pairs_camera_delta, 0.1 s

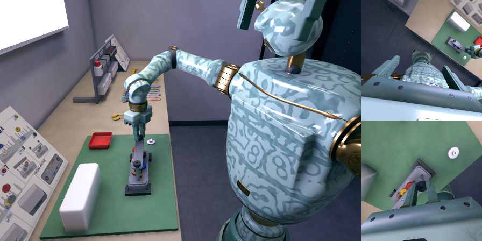R -164 62 902, -5 88 48, 51 -39 76, 23. L 140 -148 357, -19 89 40, -44 -45 78, 110. Base. Camera 631, 4 -88 -48

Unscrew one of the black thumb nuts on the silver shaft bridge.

R: position x=+1 y=+0 z=-1 rotation rx=+1.5 ry=-22.7 rz=-12.6 grip=-10 | L: position x=+1 y=+0 z=-1 | base forward=+0 left=+0 turn_left=+0.0
